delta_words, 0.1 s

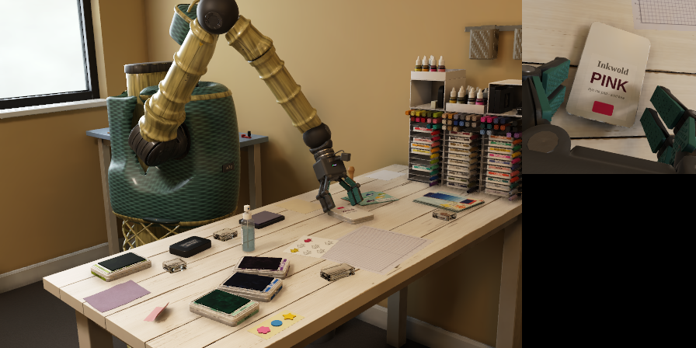R 230 510 1651, 29 83 -47, -85 0 -52, 95. Base. Camera 542, -1 24 97, 100 3 0

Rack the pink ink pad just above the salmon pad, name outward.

R left 1 down 4 away 3 tipaway 0
